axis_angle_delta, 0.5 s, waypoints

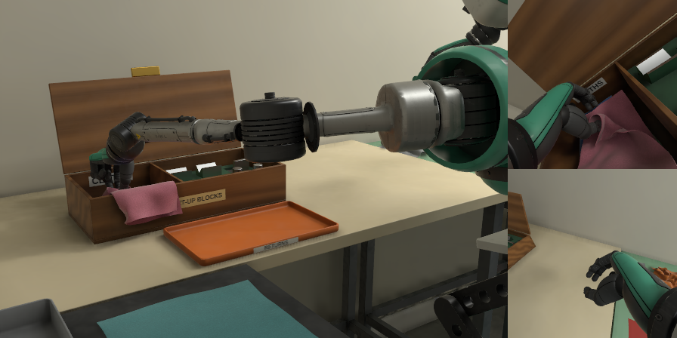R 495 -210 242, 0 51 -86, 100 0 0, 18, tips 15 31 124, 24 63 125, 6 63 125, -10 41 66, -21 39 60. L 647 586 57, 27 0 -96, -96 -1 -27, 28, tips 15 -25 124, 24 -68 126, 6 -69 125, -10 -41 65, -22 -39 59. Base. Camera -514 946 434, 82 -50 -27, -52 -85 -1

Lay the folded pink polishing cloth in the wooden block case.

right position: 0.0 0.0 0.0; gripper: 1.8; thumb: 0.0 0.0 0.0; index: 0.0 0.1 0.0; middle: 0.0 0.0 0.0; ring: 0.0 0.0 0.0; little: 0.0 0.0 -0.1
left position: 0.4 -0.1 0.1; rotation: 0.13 -0.99 0.00 0.9; gripper: 2.9; thumb: 0.0 0.0 0.0; index: 0.0 -0.1 0.0; middle: -0.1 -0.1 0.0; ring: 0.0 0.0 0.2; little: 0.1 0.1 0.0
base: 0.0 0.0 0.0
